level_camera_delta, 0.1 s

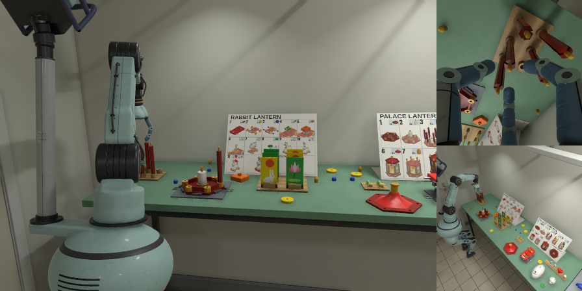R -371 281 1497, 0 100 -1, 32 1 95, 45, tips 0 -30 146, 26 15 146, -27 15 147. Base. Camera 1274, -1 21 98, 100 4 0

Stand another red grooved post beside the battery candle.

R500502500500500500498t500502500i498499500m503499500
